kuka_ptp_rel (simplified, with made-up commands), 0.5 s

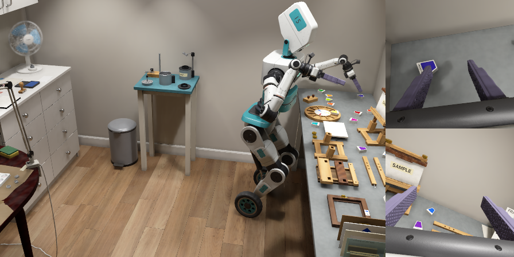R joints 35 66 22 139 -103 84 13, 441 -301 1183, 92 26 -29, 34 -89 30, 128. L joints -2 58 25 105 -128 82 15, 479 568 860, 56 16 -81, 29 -96 1, 70. Torso joints 277. Base. Camera 723 -2541 1958, -42 79 -45, 88 47 1

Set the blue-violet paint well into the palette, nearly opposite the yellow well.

R: PTP_REL {A1 -0.06, A2 -0.06, A3 0.18, A4 0.03, A5 0.05, A6 0.09, A7 -0.04}
L: PTP_REL {A1 7.21, A2 -0.70, A3 -9.03, A4 -11.86, A5 -10.29, A6 -4.45, A7 10.51}
